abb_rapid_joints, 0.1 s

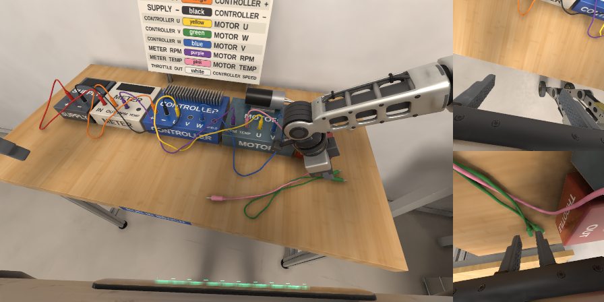R joints 94 31 -126 107 79 -93 -5, 368 -258 47, -7 -60 -80, 99 -10 -1, 25. L joints -24 66 51 127 83 -111 11, 294 429 216, 20 -3 -98, -15 -99 0, 110. Torso joints 478. Base. Head 2 54. Camera 113 2 480, 58 2 -81, 3 -100 0
T_ROB_R: MoveAbsJ [93.6,31.0,-126.3,107.4,78.7,-93.1,-5.5], vmax, fine, tool0;
T_ROB_R: g_MoveTo 24.7;
T_ROB_L: MoveAbsJ [-24.4,65.9,51.2,126.6,83.2,-111.0,10.5], vmax, fine, tool0;
T_ROB_L: g_MoveTo 110.0;
Set_torso [477.6];
Set_base [0.0,0.0,0.0];
Set_head [1.9,54.4];

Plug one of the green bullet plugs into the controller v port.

T_ROB_R: MoveAbsJ [93.2,31.4,-127.5,106.9,78.0,-92.4,-5.4], vmax, fine, tool0;
T_ROB_R: g_MoveTo 19.7;
T_ROB_L: MoveAbsJ [-24.8,65.4,50.9,126.8,82.5,-110.6,10.3], vmax, fine, tool0;
Set_torso [481.8];
